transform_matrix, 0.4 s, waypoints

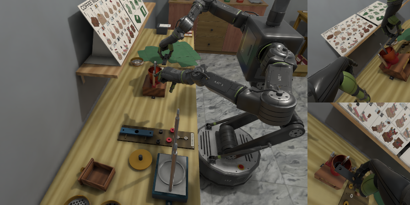R 528 -73 209, 0 0 -100, 100 -2 0, 18, tips 15 28 124, 24 61 125, 5 61 126, -10 42 56, -22 42 51. L 510 213 218, 43 -23 -87, -77 41 -49, 65, tips 15 8 124, 15 -101 125, 6 -43 74, -10 -40 66, -21 -39 59. Base. Camera 448 977 760, 11 -74 -66, -99 -14 0
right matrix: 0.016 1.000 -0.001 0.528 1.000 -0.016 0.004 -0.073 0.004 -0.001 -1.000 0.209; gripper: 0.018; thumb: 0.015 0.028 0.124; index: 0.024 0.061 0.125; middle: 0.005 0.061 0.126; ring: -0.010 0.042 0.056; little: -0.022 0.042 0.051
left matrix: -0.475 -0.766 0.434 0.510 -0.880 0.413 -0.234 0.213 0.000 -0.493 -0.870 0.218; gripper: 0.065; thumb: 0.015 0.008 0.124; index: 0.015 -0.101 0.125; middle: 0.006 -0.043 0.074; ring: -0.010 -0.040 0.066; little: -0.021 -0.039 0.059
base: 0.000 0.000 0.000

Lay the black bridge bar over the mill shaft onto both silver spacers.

right matrix: 0.006 1.000 -0.007 0.575 1.000 -0.006 0.011 -0.021 0.011 -0.007 -1.000 0.249; gripper: 0.003; thumb: 0.018 0.056 0.114; index: 0.022 0.049 0.121; middle: 0.005 0.047 0.119; ring: -0.011 0.042 0.056
left matrix: -0.475 -0.766 0.434 0.510 -0.880 0.413 -0.235 0.213 0.001 -0.493 -0.870 0.218; thumb: 0.015 0.008 0.125; index: 0.015 -0.102 0.125
